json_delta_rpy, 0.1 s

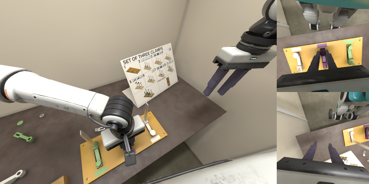R 339 -370 1068, 0 0 -100, 15 99 0, 50. L 277 -1 889, 0 0 -100, -25 97 0, 26. Base. Camera 149 -18 1339, 68 -15 -72, -22 -97 0

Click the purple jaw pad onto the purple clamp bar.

{"left": {"position": {"x": 0.1, "y": 0.0, "z": -5.1}, "rotation": {"roll": 0.1, "pitch": 0.5, "yaw": 0.5}, "grip": 0.00}}
